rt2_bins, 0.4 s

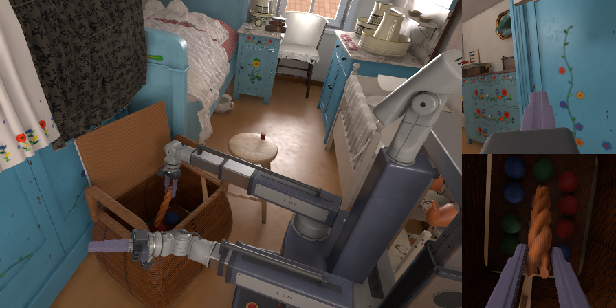R 671 -298 425, 5 12 -99, 92 -39 0, 32. L 663 236 725, 83 49 27, 51 -86 0, 0. Camera 273 638 1404, 11 -80 -59, -97 -21 9

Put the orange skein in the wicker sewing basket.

0 128 128 117 128 128 128 184 128 128 117 128 128 128 254
